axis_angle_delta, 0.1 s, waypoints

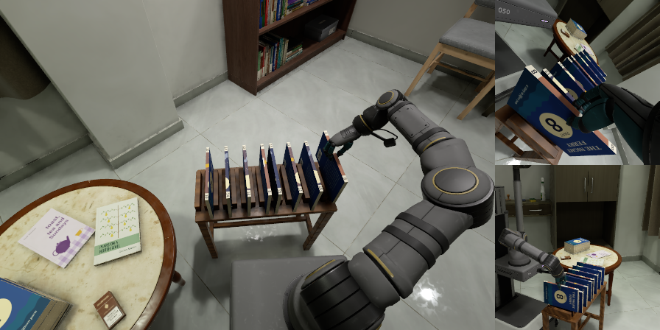R 480 -148 642, 0 1 -100, -5 100 1, 6, tips 12 30 104, 20 48 105, 5 49 105. Base. Camera 14 154 1234, 60 -3 -80, -5 -100 0

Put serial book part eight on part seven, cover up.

position: 0.0 0.1 5.0; rotation: 0.99 0.13 0.02 3.6; gripper: 0.0; thumb: 0.3 2.2 -0.9; index: -0.2 -1.0 -0.4; middle: -0.1 -0.9 -0.4
base: 0.0 0.0 0.0
